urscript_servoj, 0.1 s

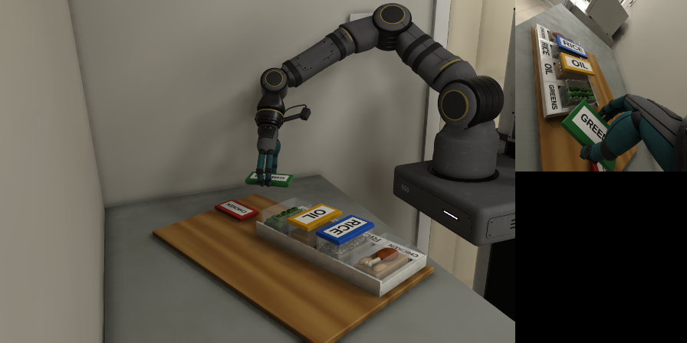R joints 76 51 63 97 -9 48 -78, 480 -122 103, 1 -1 -100, 56 83 0, 52, tips 12 7 105, 18 71 105, 3 71 105. Torso joints 530. Base. Camera 781 806 467, -27 -90 -34, -95 30 -5
servoj([1.3299, 0.8828, 1.0972, 1.6975, -0.1624, 0.8440, -1.3553])
rq_move(92)
set_thumb([0.012, 0.007, 0.105])
set_index([0.018, 0.071, 0.105])
set_middle([0.003, 0.071, 0.105])
set_torso([0.530])
set_base([0.000, 0.000, 0.0000])

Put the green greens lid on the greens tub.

servoj([1.2017, 0.9708, 1.1269, 1.5845, -0.2240, 1.0739, -1.5306])
rq_move(140)
set_thumb([0.013, 0.027, 0.102])
set_index([0.017, 0.058, 0.104])
set_middle([0.003, 0.065, 0.104])
set_base([0.000, 0.000, -0.0001])
